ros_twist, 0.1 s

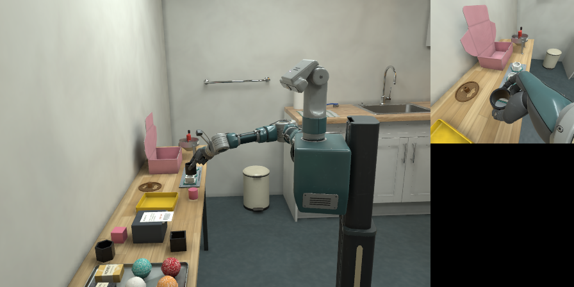R 603 -417 945, 65 18 -74, 27 -96 1, 32, tips 15 14 125, 15 77 125, 6 45 62, -10 43 56, -22 42 51. Base. Camera 109 1133 1501, 22 -94 -27, -97 -22 -4

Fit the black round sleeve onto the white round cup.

twist: {linear: {x: 0.069, y: -0.237, z: 0.018}, angular: {x: 0.02, y: 0.04, z: -0.21}}
gripper: {position: 0.017}
thumb: {thumb_x: 0.000, thumb_y: 0.000, thumb_z: 0.000}
index: {index_x: 0.000, index_y: 0.000, index_z: 0.000}
middle: {middle_x: 0.000, middle_y: 0.000, middle_z: 0.000}
ring: {ring_x: 0.000, ring_y: 0.000, ring_z: 0.000}
little: {little_x: 0.000, little_y: 0.000, little_z: 0.000}
cmd_vel: {linear: {x: 0.000, y: 0.000}, angular: {z: 0.00}}
